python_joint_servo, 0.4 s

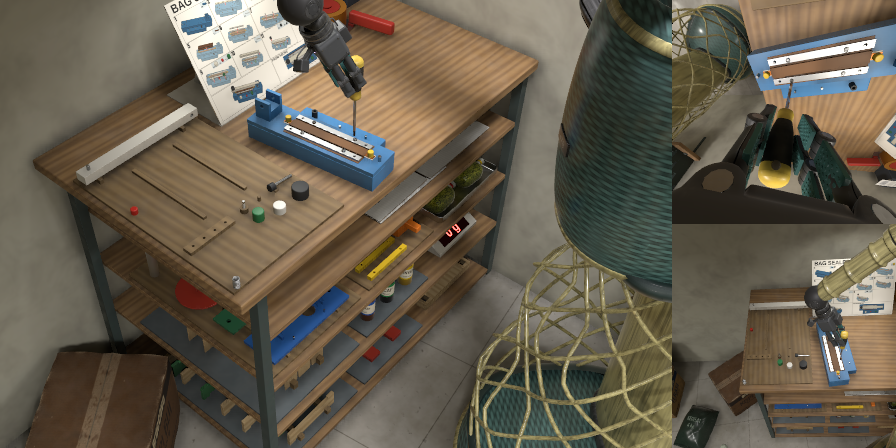R joints 140 36 15 117 -54 -69 -170, 553 -358 231, -40 -20 -89, 47 -88 -1, 32. Torso joints 745. Base. Camera 601 1130 1276, -1 -71 -70, -100 1 0
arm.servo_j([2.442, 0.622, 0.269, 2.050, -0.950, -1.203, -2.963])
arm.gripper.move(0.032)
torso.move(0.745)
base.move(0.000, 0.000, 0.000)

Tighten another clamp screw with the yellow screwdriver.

arm.servo_j([2.432, 0.618, 0.271, 2.046, -0.947, -1.204, -2.964])
arm.gripper.move(0.000)
